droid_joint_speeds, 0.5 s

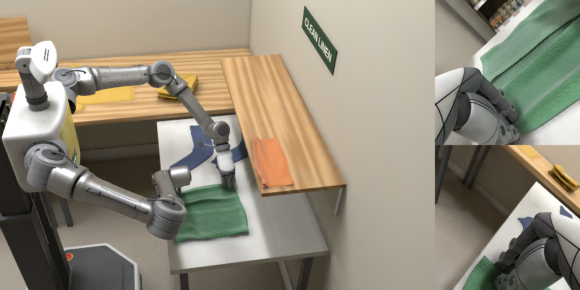R joints 66 37 -95 113 64 -32 -2, 466 48 778, 0 2 -100, -12 99 2, 4, tips 16 34 135, 26 54 136, 7 55 136, -11 54 131. L joints 79 36 -121 65 -1 27 72, 692 75 779, 10 -2 -99, -7 100 -3, 4, tips 16 -38 136, 25 -60 136, 7 -57 137, -11 -51 131. Torso joints 729. Base. Camera 443 -1324 2194, 12 76 -64, 99 -15 0

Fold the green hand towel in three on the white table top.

[0.05, -0.04, 0.18, 0.06, -0.14, -0.19, 0.39, 1.00, 0.004, 0.041, -0.018, -0.007, -0.023, -0.011, -0.002, -0.013, -0.006, 0.000, 0.000, 0.000, 0.12, 0.15, 0.05, 0.23, -0.08, -0.16, 0.00, 1.00, 0.004, -0.029, -0.008, -0.003, 0.020, -0.005, 0.001, 0.004, -0.003, 0.000, 0.000, 0.000, 0.000, 0.000, 0.000, 0.000]
